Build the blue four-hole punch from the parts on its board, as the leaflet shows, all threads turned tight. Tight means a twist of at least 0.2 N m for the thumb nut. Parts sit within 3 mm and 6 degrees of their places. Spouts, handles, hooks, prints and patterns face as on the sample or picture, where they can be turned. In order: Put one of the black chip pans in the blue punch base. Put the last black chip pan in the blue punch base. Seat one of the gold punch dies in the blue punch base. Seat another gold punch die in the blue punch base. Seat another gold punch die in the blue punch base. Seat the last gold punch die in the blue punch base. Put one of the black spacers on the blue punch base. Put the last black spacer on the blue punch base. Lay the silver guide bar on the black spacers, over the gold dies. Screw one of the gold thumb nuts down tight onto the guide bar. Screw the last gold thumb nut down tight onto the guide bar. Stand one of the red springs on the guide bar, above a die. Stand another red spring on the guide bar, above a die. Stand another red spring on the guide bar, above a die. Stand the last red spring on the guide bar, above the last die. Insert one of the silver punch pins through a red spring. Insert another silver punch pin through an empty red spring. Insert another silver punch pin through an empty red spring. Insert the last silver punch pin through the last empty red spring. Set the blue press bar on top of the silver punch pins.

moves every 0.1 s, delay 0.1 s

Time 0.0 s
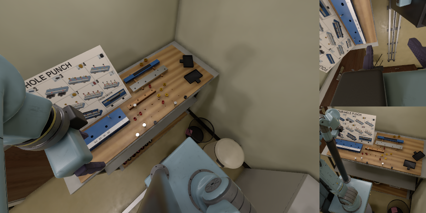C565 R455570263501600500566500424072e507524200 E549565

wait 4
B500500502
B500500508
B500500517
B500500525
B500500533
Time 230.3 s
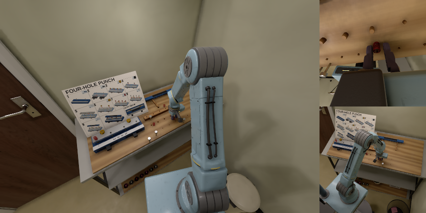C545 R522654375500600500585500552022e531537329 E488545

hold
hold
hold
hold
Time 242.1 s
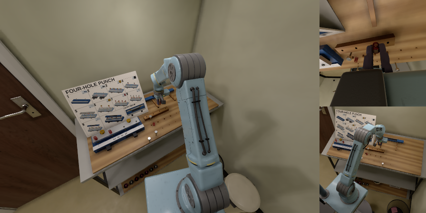C545 R496639396500600500585500552014e519543334 E488545

R460495464
R459495464
R460495464
R459495463
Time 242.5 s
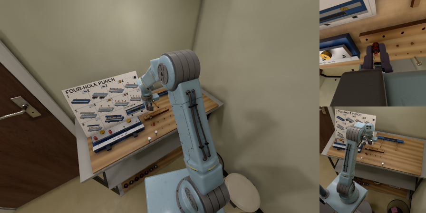C545 R476637379500600500586500552014e509537323 E488545

R459495464
R460495464
R460495464
R461496465
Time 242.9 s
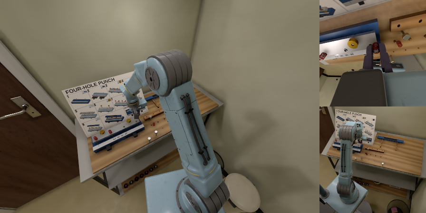C545 R461635365500600500585500552014e503535316 E488545

R467498471
R475500477
R485504486
R493507494
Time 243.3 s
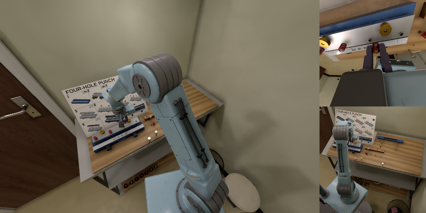C545 R446634352500600500585500552014e497535311 E488545

R498506499
hold
hold
hold
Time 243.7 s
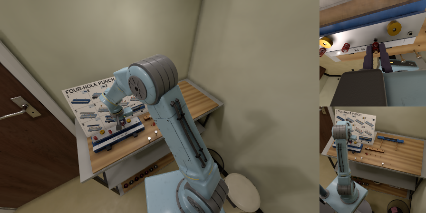C545 R444636350500600500585500552014e495536311 E488545

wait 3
R501503499504500502500
R501507498508500505500
R501507497509500505500
R501507499508500504500
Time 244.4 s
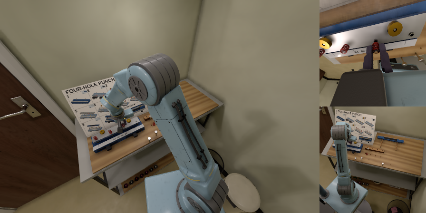C545 R445638350496600507585500552014e495535309 E488545

R500505500505500503500
R500503502
R499502502
R498502502499500499500
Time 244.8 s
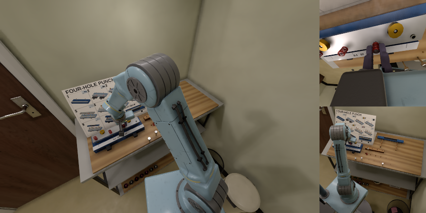C545 R445640350492599513586500552014e495534307 E488545

R499501501496500498500
R499501501493500496500
R500502501492500495500
R500503500492500495500
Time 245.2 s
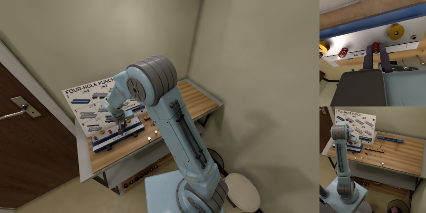C545 R444640350497600506586500552014e494536309 E488545

R500502500495500497500
hold
hold
R500501500500500500510
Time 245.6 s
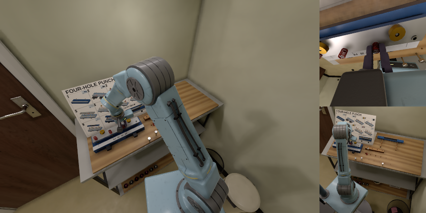C545 R444640350501600500586500552014e493538312 E488545

R500501500499500500508
hold
hold
hold
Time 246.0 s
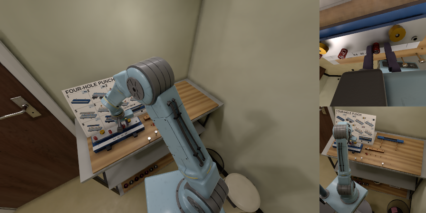C545 R444641350501600499586500552024e493538313 E488545

hold
hold
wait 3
R499499499
R499497499
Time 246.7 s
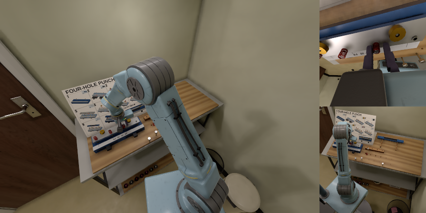C545 R444641350501600499586500552022e493538313 E488545

R499492499
R500485500
R501471501501499500500
R505462502500497500500
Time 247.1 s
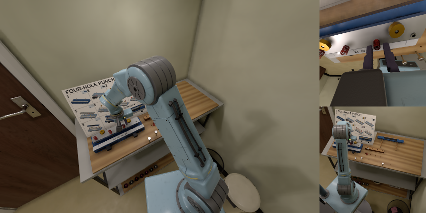C545 R444637350500600499586500552022e494537311 E488545

R520470505500490500500
R535488509500483500500
R543506511500479500500
R545517511500478500500
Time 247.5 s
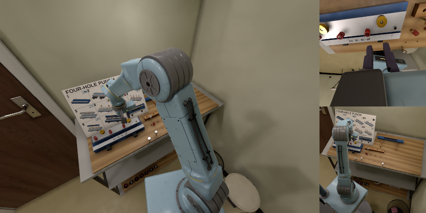C545 R455626353500600500574500567022e506530309 E488545

R545522512500478500500
R545523511500478501500
R544522511500478501500
R542521511500479500500
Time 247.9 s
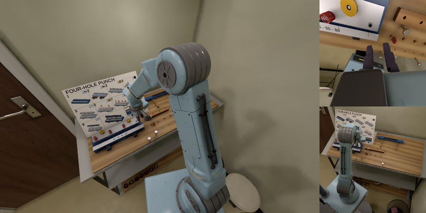C545 R474636357500600500548500588022e515530314 E488545

R535518509500482500500
R528515506500486500500
R517512503500492500500
R507510502
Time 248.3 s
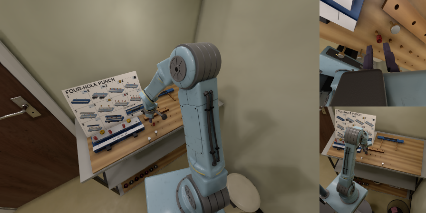C545 R489643361500600500525500597022e521532319 E488545

hold
hold
R500500500
hold
